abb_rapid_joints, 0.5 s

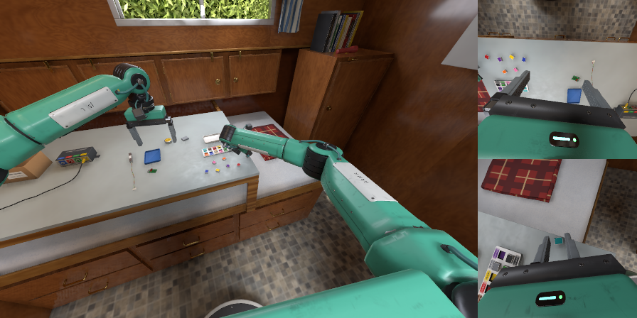R joints 76 15 -86 62 -139 93 104, 792 -185 40, 35 -50 -79, -82 -57 0, 30. L joints 95 33 -81 82 -87 102 -130, 669 190 245, 0 0 -100, 0 100 0, 110. Torso joints 642. Camera 140 -15 580, 74 -14 -66, -18 -98 0
T_ROB_R: MoveAbsJ [76.2,15.4,-86.0,62.5,-139.0,92.7,103.6], vmax, fine, tool0;
T_ROB_R: g_MoveTo 29.9;
T_ROB_L: MoveAbsJ [95.2,33.1,-80.9,82.1,-87.4,102.3,-130.4], vmax, fine, tool0;
T_ROB_L: g_MoveTo 110.0;
Set_torso [641.8];

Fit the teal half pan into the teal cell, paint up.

T_ROB_R: MoveAbsJ [75.1,14.5,-86.2,60.1,-139.4,92.0,104.7], vmax, fine, tool0;
